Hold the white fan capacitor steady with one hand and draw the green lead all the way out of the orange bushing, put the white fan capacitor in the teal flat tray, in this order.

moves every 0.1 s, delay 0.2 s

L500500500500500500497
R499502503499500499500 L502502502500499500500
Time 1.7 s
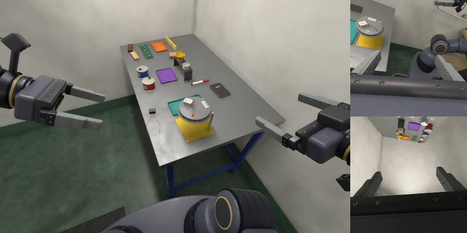C551 R557566312468536588411522459110e553576192 L455567310585551513530472409110e412536225

R497504507498499498497 L506506505501497501489
R494509514495498496500 L513512510502494501500
R490514523491497494494 L520520516503490502482
R487519531488497491500 L525526521503486502500
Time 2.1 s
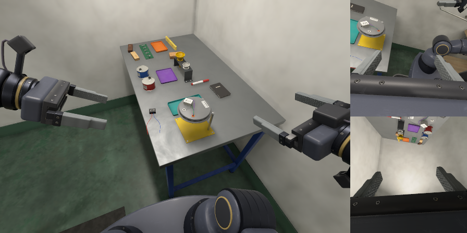C551 R555568315468540586413523457107e554572194 L458569313584551517535473410099e412537225

R485522535487496490497 L528529523504484502490
R483523537486496489500 L530531524504483503500
R483523538486496489497e506458549 L531532525504483503490
R484523538486496489500 L530532525504483503500
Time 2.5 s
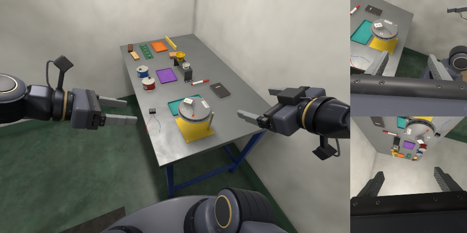C551 R548579332472564572420526446098e555553210 L472584324574553541558480421073e411537224

R484523537486495489497 L529531524504483503490
R484523537486495490500 L529531524505483503500
R484522537486496490497 L530532524505483503490
R484521535487496489500 L529530524504483503500
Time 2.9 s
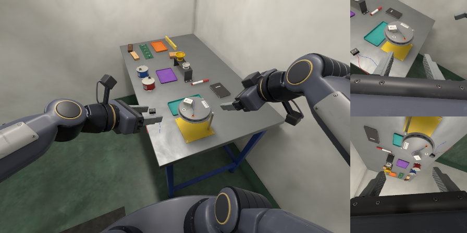C551 R541590349479582554429525434092e558538235 L485598334559553561576488437053e415534234

R483521533487495489500 L529529524504484503492
R482521531487496489500 L529528525505485502500e539498549
R480521529487496489497 L528526527504485502495e542503550
R477520528486496489500 L528524530503486502500e548507546
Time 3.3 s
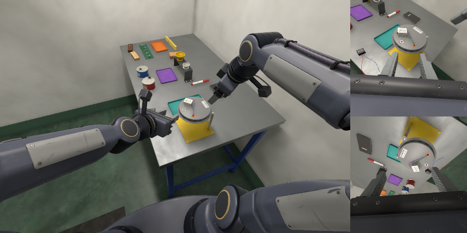C551 R534598361490592537436522426092e564534266 L496609344543551574588494453042e429532253

R476520525486496489500e502521579 L528522532503488502495e550512540
R473520523486495489500 L526520531503490502500e548515534
R470520520486495489500 L523517528503491502500
R469520518486496489500 L518512523503493501500
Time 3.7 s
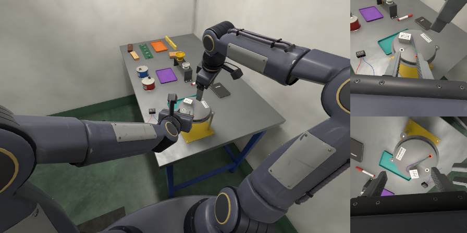C551 R522608374506599512446513417089e566542300 L509620359525549584596499472032e449536271

R470519517487496489497 L510507514502495500500
R471517516487495490500 L505503506
R475515514489496491500e454528536
R481512510492497493500e459520522
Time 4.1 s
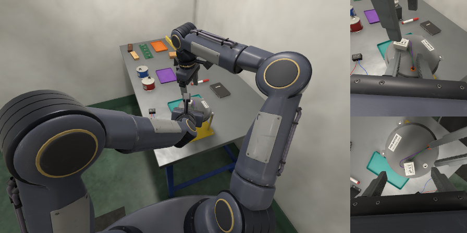C551 R509617382521597492453503412089e550556325 L514623365520547586598500478032e460541277

R487507506495498495500e471513512
R493503503e483507507
hold
R500500499500500500500
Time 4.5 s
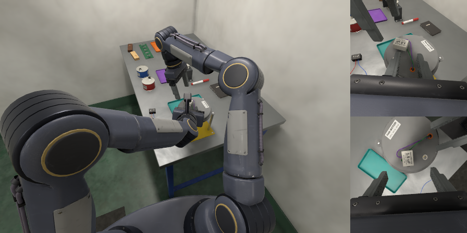C551 R505620385528595486455500411086e537562331 L514623365520547586597500478032e460541277

L500499499
R499499499500500500460
R500502498500499499460
R500507498499499498460
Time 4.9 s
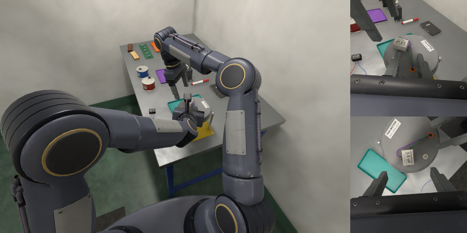C551 R505620385528595486455500411086e537562332 L514623365520547586597500478032e460541277

R501514498499499497466e492503502
R503520498498499496500e491503502
R504520497498499496500 L499499499
R504518497
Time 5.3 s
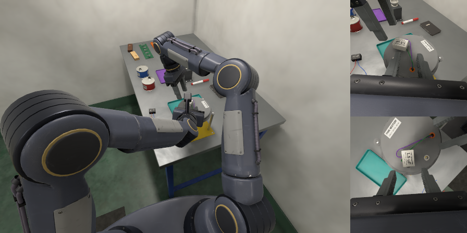C551 R506627385533593484457500410046e535563332 L514623365520547586597500478032e460541277

R504514497
R504511497
R503506497
R501502498
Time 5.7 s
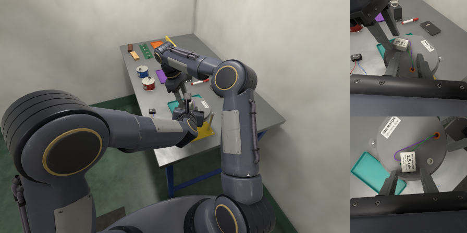C551 R508634384534593484457500410045e535564333 L514624365520547586597500478032e460541277

hold
R500499499500500500460
R500499499500500500460
R499499499500500500460
hold
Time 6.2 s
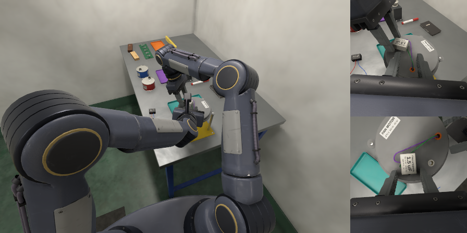C551 R508634384534593484457500410045e536564333 L514624365520547586597500478032e460541277

R499499498500500500466
hold
R500499499
R500498499
R500497499
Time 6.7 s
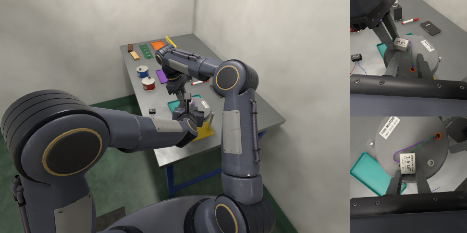C551 R508634384534593484457500410027e536564333 L514624365520547586597500478032e460541277

hold
R499498499
hold
hold
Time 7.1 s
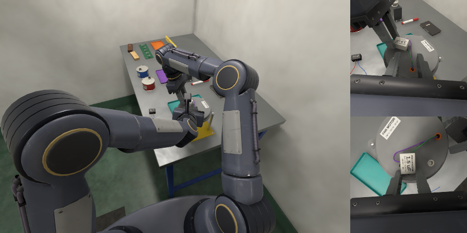C551 R508633384534593484457500410027e536564333 L514624365520547586597500478032e460541277

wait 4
R499498497
hold
hold
L500500499500499500487
L501502503
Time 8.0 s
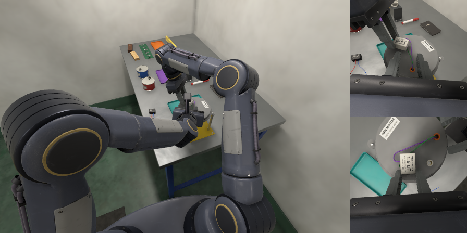C551 R508633384534593484457500410027e536563333 L514624365520547586597500478032e460541277

L503505507499497500500
L506509512498495501500
L508512515498494501500
L506513513498496500500
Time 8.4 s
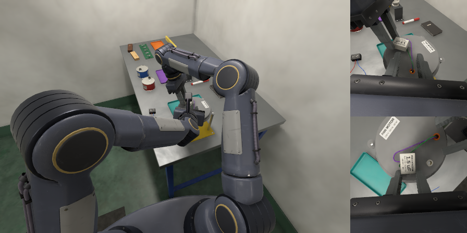C551 R508633384534593484457500410027e536563333 L515625367517548586598500481023e464544279

L502512508499498500500
L500510504
L500508502
L500504500
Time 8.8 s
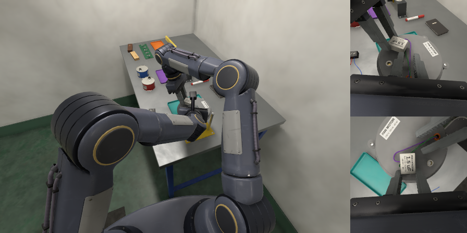C551 R508633384534593484457500410027e536563333 L517632373512550586599500486019e469548283

L499501499
hold
L499500499500500500482
hold
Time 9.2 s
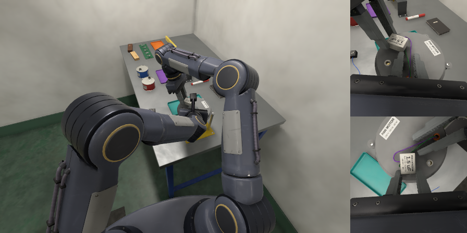C551 R508633384533593484457500410027e536563333 L517633373512550586599500486018e469549284

hold
hold
hold
hold
hold
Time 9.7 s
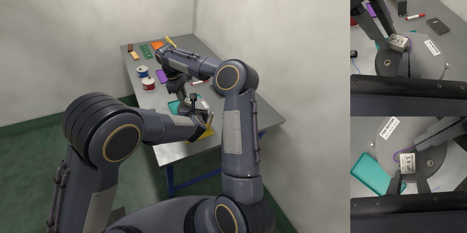C551 R508633384534593484457500410027e536564333 L517633373512550586599500486001e469549284

hold
L502499502501500500500
L505498506502500500500
L509497511503500499500
L511495514503500499500e511509504
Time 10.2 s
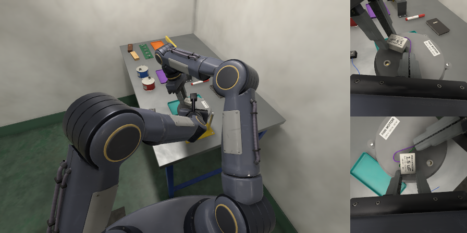C551 R508633384534593484457500410027e536564333 L518633374512549586599500486001e470549285

L510494515504500500500
L509492516505500499500
L505493518505500499500
L502493519506500499500
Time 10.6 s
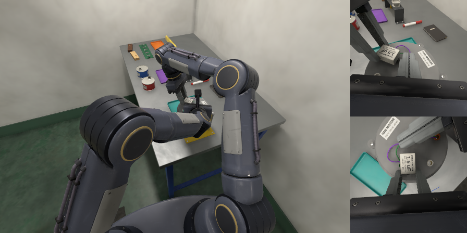C551 R508633384533593484457500410027e536563333 L523631381512544589599500486001e474553287

L501494514505500499500
L500496509503500500500
L500497505502500500500
hold
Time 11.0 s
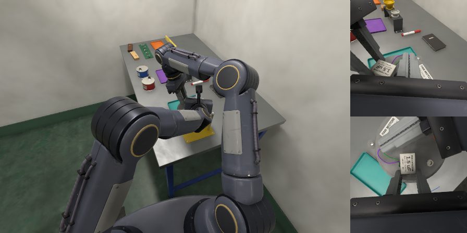C551 R508633384534593484457500410027e536563332 L524629388512538592599500487001e476556290

hold
L499499498
L499499498500500500524
hold
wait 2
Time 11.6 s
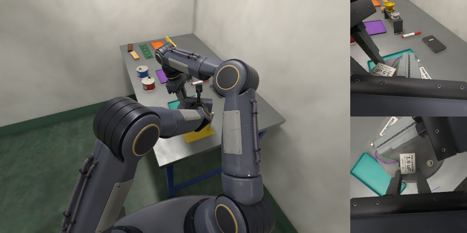C551 R508633384534593484457500410027e536563332 L524628389512538592599500487001e476557290

hold
hold
L499499498
L499498494
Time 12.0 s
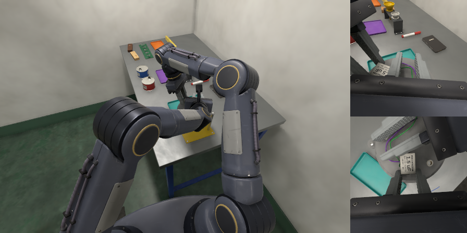C551 R508633384533593484457500410027e536563332 L524628389512538592599500487025e476556290

L498497487
L496496476
R499498499 L493494466
R499493501501498500500 L485493461
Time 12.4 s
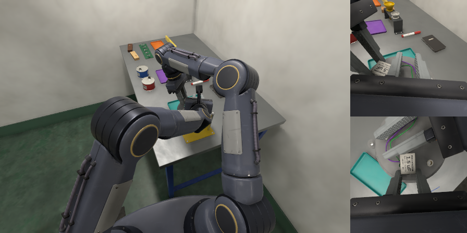C551 R508633383533593483457499410027e536563332 L523628385512538592599500487025e474553287

R497488504500496500500 L476492460
R494480509500492500500 L464492466e476478481
R492475514500489499500 L456492472e471479482
R491479516501486499500 L453492475e466481484
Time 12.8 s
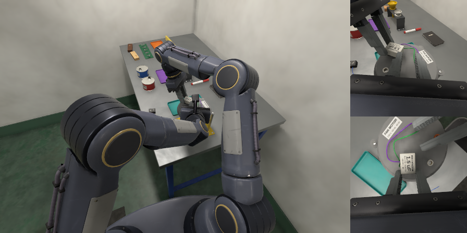C551 R507629385534593485461499408027e534563333 L516625369513537592599500486025e466544279

R491489517500484500500 L453492477e464484484
R490497519500483500500 L452492477e463486481
R489502520501482500500 L453492477e463488480
R489504520501482500500 L459493479e466490480
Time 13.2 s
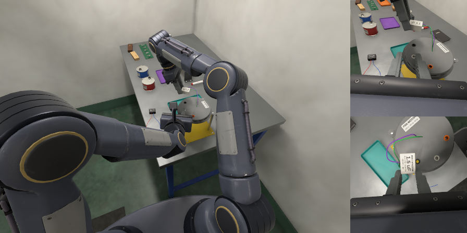C551 R503622393537593493482499402027e527567334 L496621359513537592599500486025e451537271

R490504521500482500500 L465494482e471493482
R490505520500482500500 L476496488e481496487
R490506520501481500500 L484497492
R490514519501482500500 L494498496
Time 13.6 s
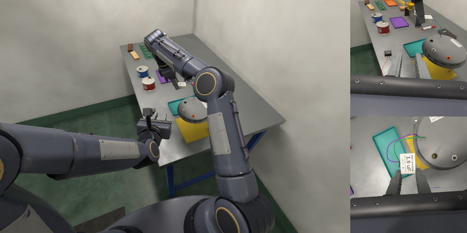C551 R498625404537593504513499401027e521573337 L478619350513538592599500486025e439533263

R491525517501483500500
R494538511500486500500
R498546505500490500500
R499546502501494500500
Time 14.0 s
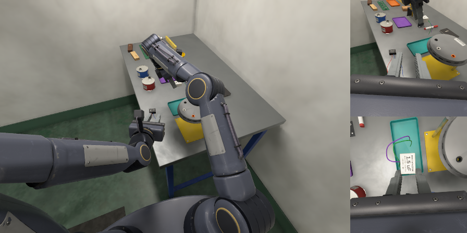C551 R494636411535593514538499407027e519578339 L477618349512538592599500487025e437533262

R500538500501496501500e507511507
R500527498e506510506
R500515499500499500500
R499506499500499500500
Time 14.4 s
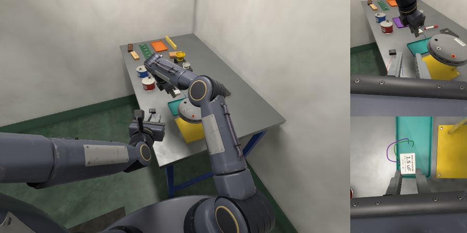C551 R494652412534593517544500410027e522583342 L477618349512538592599500487025e437533262

R500501499
hold
hold
hold
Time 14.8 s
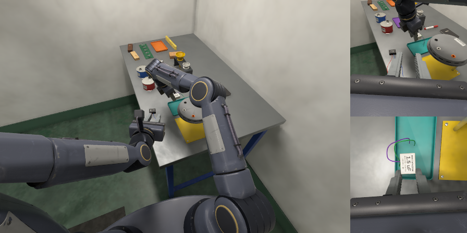C551 R494655412533593517545500411027e522583342 L477618349512538592599500487025e437533262

hold
L499499498
R501499499
hold
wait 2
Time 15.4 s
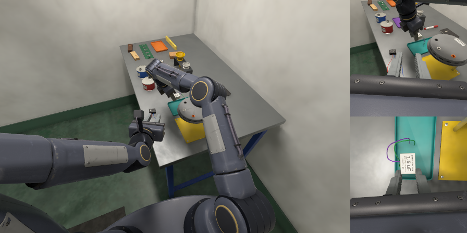C551 R494655412533593517545500411027e523583342 L476618349512538592599500487025e437533262

R500503499
R500509499
R501517499
R502524500
R502524500
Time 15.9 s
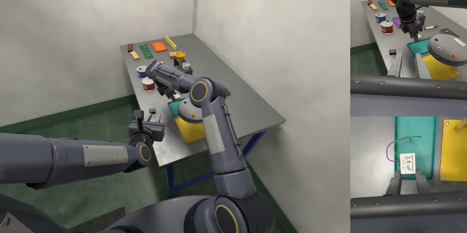C551 R494661412533593517545500411027e522585343 L476618349512538592599500487025e437533262

R501521499
R500515499
R500512499
R500510499
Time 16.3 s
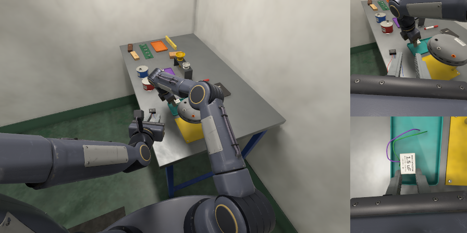C551 R495669412533593517545500411027e522590344 L476618349512538592599500487025e437533262

R501507499
R500503499
R500501499
hold
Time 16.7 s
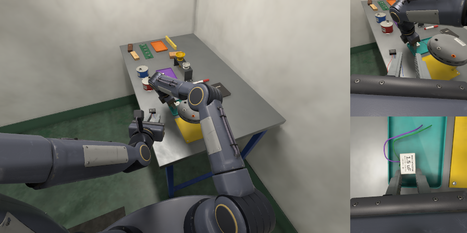C551 R495672413533593517545500411027e521591345 L476618349512538592599500487025e437533262

hold
R500499499500500500517
hold
hold
hold
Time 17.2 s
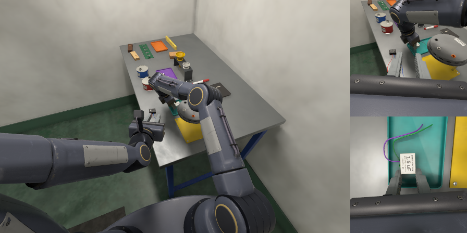C551 R495672413533593517545500411038e521592345 L476618349512538592599500487025e437533262

hold
hold
R500498499
R499494498
